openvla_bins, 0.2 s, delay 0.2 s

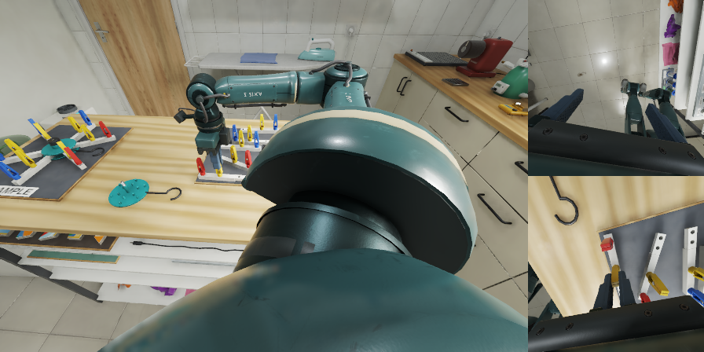R -136 -39 584, -1 70 71, 10 -71 70, 11. L -374 389 24, 0 71 71, 43 -64 64, 110. Base. Head -65 45. Camera 458, 0 -71 -70

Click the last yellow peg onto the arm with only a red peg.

128 122 123 128 128 128 0 128 128 128 128 128 128 255 128 128 128 128 128
